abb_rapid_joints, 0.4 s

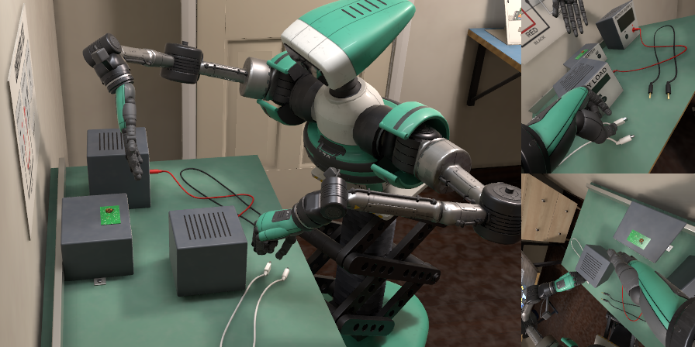R joints 126 30 -79 58 -48 94 -110, 597 -50 1041, -60 73 -32, 58 13 -80, 29, tips 56 104 74, 27 143 97, 4 153 102, -17 144 98, -40 122 85. L joints 115 79 -88 120 112 -56 -14, 496 186 839, -7 -16 -98, -60 80 -9, 9, tips 15 -30 124, 15 -64 125, 6 -44 75, -10 -40 66, -22 -39 60. Torso joints 89. Base. Camera 1312 1096 1710, -57 -66 -49, -78 63 5
T_ROB_R: MoveAbsJ [125.7,29.9,-79.5,58.2,-48.3,94.4,-109.9], vmax, fine, tool0;
T_ROB_R: g_MoveTo 29.4;
T_ROB_R: Set_thumb [56.1,103.8,74.4];
T_ROB_R: Set_index [26.8,143.4,97.1];
T_ROB_R: Set_middle [4.2,153.1,101.6];
T_ROB_R: Set_ring [-17.2,144.3,97.8];
T_ROB_R: Set_little [-40.2,122.4,84.8];
T_ROB_L: MoveAbsJ [115.5,79.0,-88.5,120.0,112.4,-55.8,-14.5], vmax, fine, tool0;
T_ROB_L: g_MoveTo 8.6;
T_ROB_L: Set_thumb [15.0,-30.1,124.0];
T_ROB_L: Set_index [15.2,-63.7,125.3];
T_ROB_L: Set_middle [6.2,-43.8,74.6];
T_ROB_L: Set_ring [-9.9,-40.0,66.2];
T_ROB_L: Set_little [-21.5,-39.0,59.6];
Set_torso [89.0];
Set_base [0.0,0.0,0.0];

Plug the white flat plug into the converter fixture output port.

T_ROB_R: MoveAbsJ [121.7,21.8,-75.8,47.4,-45.1,98.6,-125.3], vmax, fine, tool0;
T_ROB_R: g_MoveTo 29.2;
T_ROB_R: Set_thumb [55.9,104.0,74.3];
T_ROB_R: Set_index [27.1,143.1,97.5];
T_ROB_R: Set_ring [-17.1,144.4,97.7];
T_ROB_R: Set_little [-40.2,122.5,84.7];
T_ROB_L: MoveAbsJ [119.5,78.9,-93.8,119.4,114.5,-54.7,-17.6], vmax, fine, tool0;
T_ROB_L: g_MoveTo 8.8;
T_ROB_L: Set_thumb [14.9,-29.9,124.0];
T_ROB_L: Set_index [15.7,-63.8,124.9];
T_ROB_L: Set_middle [6.1,-43.8,74.7];
T_ROB_L: Set_ring [-9.9,-40.0,66.6];
T_ROB_L: Set_little [-21.3,-39.1,59.4];
Set_base [0.2,-0.1,0.0];
